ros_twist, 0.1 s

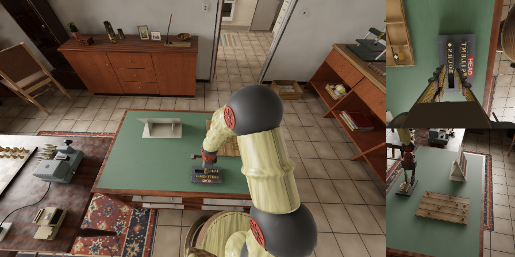R 398 210 55, 0 -1 -100, -98 -20 0, 27. Base. Camera 49 213 943, 58 14 -81, 23 -97 0

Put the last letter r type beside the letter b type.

twist: {linear: {x: 0.121, y: -0.012, z: 0.077}, angular: {x: 0.04, y: 0.00, z: 0.56}}
gripper: {position: 0.032}
cmd_vel: {linear: {x: 0.000, y: 0.000}, angular: {z: 0.00}}
